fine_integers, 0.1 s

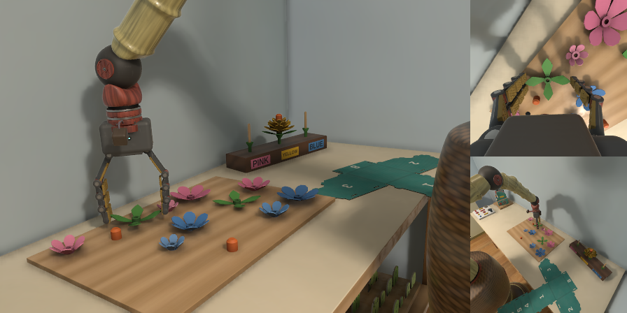R 676 280 38, -1 -1 -100, -59 -81 1, 98. Base. Camera -35 701 350, 69 -68 -26, -71 -70 -5
67579,27959,3830,29778,-9767,-94,9788,0,0,0

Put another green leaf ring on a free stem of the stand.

67698,27035,6116,29803,-9919,-109,9608,18,2,1
